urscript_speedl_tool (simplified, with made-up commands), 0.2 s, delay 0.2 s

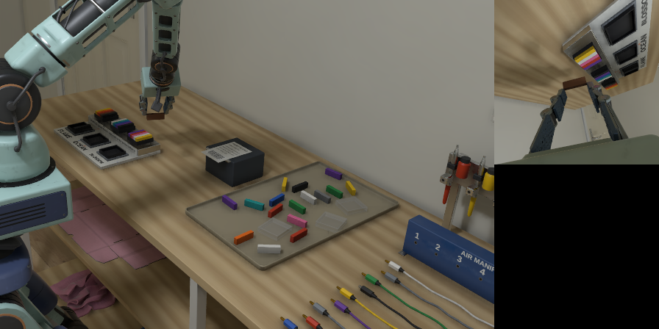R -223 642 1597, -18 74 64, -96 0 -28, 49. Base. Camera 1533, 3 45 89, 100 -6 0

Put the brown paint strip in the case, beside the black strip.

speedl(in_tool([-0.117, 0.183, 0.102, -0.26, 0.00, -0.29]), a=5)
rq_move(173)
set_base([0.000, 0.000, 0.00])
